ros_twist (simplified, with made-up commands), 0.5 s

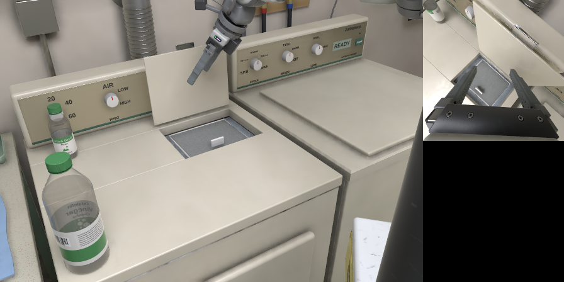R 543 528 151, 9 56 -82, 99 -12 3, 77. Camera -312 225 494, 81 27 -52, 29 -96 -5

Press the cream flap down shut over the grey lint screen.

twist: {linear: {x: 0.032, y: 0.032, z: 0.090}, angular: {x: 0.05, y: 0.01, z: -0.69}}
gripper: {position: 0.077}
